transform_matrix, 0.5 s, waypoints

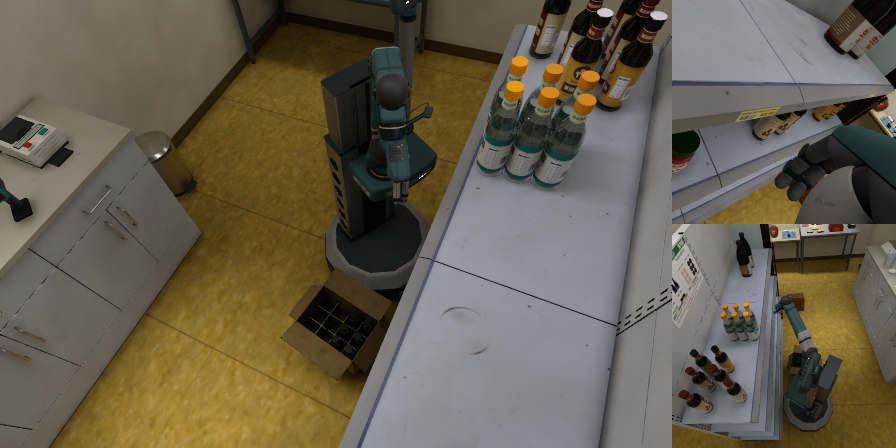R 406 -203 1252, -4 3 -100, 84 -54 -5, 54, tips 15 12 125, 21 82 126, 4 81 126. Base. Camera 900 -599 2104, -49 21 -85, 53 84 -10
matrix: 0.541 0.840 -0.041 0.406 0.841 -0.540 0.027 -0.203 0.001 -0.049 -0.999 1.252; gripper: 0.054; thumb: 0.015 0.012 0.125; index: 0.021 0.082 0.126; middle: 0.004 0.081 0.126
base: 0.000 0.000 0.000

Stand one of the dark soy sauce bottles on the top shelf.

matrix: 0.544 0.838 -0.045 0.405 0.839 -0.543 0.030 -0.206 0.001 -0.054 -0.999 1.231; gripper: 0.044; thumb: 0.015 0.018 0.125; index: 0.021 0.077 0.126; middle: 0.004 0.076 0.126
